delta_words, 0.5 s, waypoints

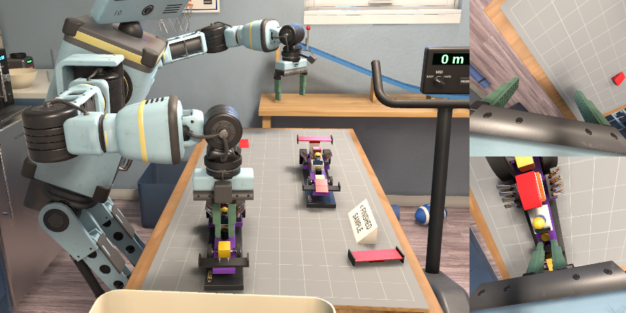R -26 455 844, 0 100 0, 100 0 0, 14. L 194 386 1723, 0 100 0, -78 0 -63, 110. Base. Camera 528, 0 34 94, 100 1 0

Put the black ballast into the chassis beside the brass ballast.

R down 8 ccw 1 close 14 L right 0 B500500500
